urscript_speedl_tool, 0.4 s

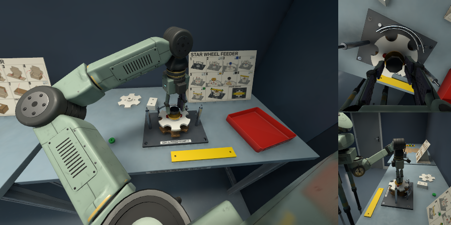R 24 321 369, 0 100 0, 89 0 46, 51. Base. Head -25 43. Camera 461, 0 69 73, 100 0 0

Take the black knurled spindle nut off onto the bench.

speedl(in_tool([-0.001, -0.001, 0.001, 0.00, -0.01, 2.04]), a=5)
rq_move(146)
set_base([0.000, 0.000, 0.000])
set_head([0.00, 0.00])
